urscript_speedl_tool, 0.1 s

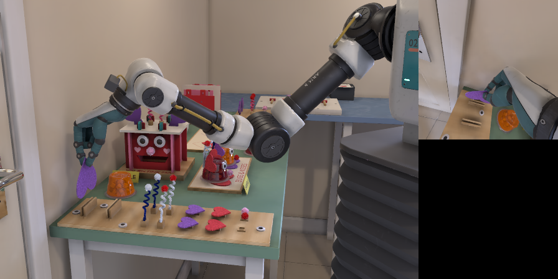R -268 307 940, -14 96 -23, -94 -6 32, 0, tips 15 42 124, 16 54 125, 7 44 68, -10 40 60, -20 39 54. Base. Camera 434, 0 27 96, 100 0 0

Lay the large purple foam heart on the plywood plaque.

speedl(in_tool([0.000, 0.000, 0.000, 0.00, 0.00, 0.00]), a=5)
rq_move(255)
set_thumb([0.000, 0.000, 0.000])
set_index([0.000, 0.000, 0.000])
set_middle([0.000, 0.000, -0.010])
set_ring([0.001, 0.004, -0.009])
set_little([-0.006, 0.001, -0.014])
set_base([0.000, 0.000, 0.00])
